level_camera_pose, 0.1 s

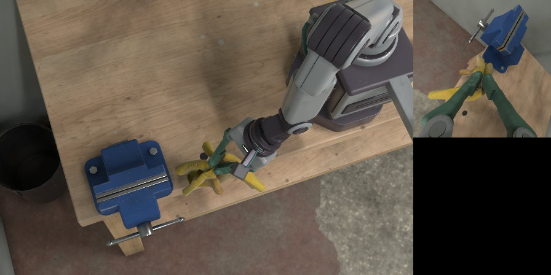R 69 1062 328, -54 83 -13, -59 -27 76, 2. Camera 1207, 4 94 34, 100 -4 0
R517765332446583487441473576002

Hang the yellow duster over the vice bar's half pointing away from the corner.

R516762330438578493460476589000
